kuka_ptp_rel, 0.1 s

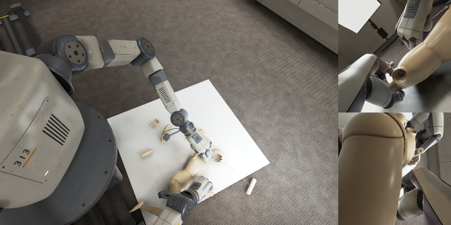R joints 54 16 -93 76 28 -27 -6, 574 57 31, 52 -6 -85, 12 99 0, 7, tips 15 31 124, 15 61 125, 7 45 63, -10 42 56, -22 42 51. L joints 29 52 -70 90 104 8 -52, 545 193 45, 42 -25 -87, -69 54 -49, 13, tips 17 -27 125, 19 -67 126, 6 -43 72, -10 -40 64, -21 -39 58. Torso joints 22. Base. Camera 428 -81 908, -9 47 -88, 97 24 3

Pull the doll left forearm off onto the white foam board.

R: PTP_REL {A1 2.11, A2 -0.65, A3 -2.23, A4 -1.69, A5 5.59, A6 1.50, A7 -1.78}
R: GRIP(0.0)
L: GRIP(0.6)
L: SET_middle({middle_x 0.0, middle_y 0.0, middle_z -1.1})
L: SET_ring({ring_x 0.0, ring_y 0.0, ring_z -1.1})
